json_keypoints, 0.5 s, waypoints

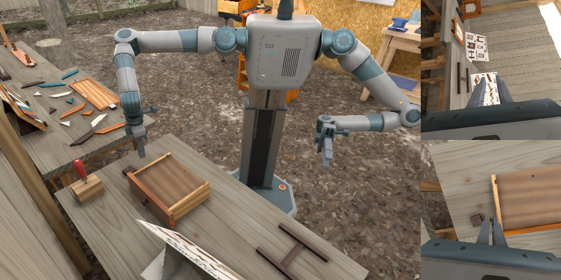R 406 -584 145, 0 0 -100, 86 51 0, 8. L 478 167 214, 98 -22 0, 0 0 100, 30. Base. Camera 1260 -223 911, -78 -6 -62, -7 100 0
{"right": {"points": [406.1, -583.2, 264.6, 394.4, -590.9, 144.6, 418.5, -576.7, 144.6]}, "left": {"points": [360.7, 193.4, 214.0, 477.8, 167.4, 239.2, 477.9, 167.1, 189.5]}, "base": [0.0, 0.0, 0.000]}

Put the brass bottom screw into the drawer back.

{"right": {"points": [435.5, -434.8, 260.2, 435.4, -447.8, 140.3, 436.7, -422.6, 140.2]}, "left": {"points": [360.8, 193.4, 214.1, 477.9, 167.3, 239.2, 478.0, 167.1, 189.6]}, "base": [0.2, -0.1, 0.000]}
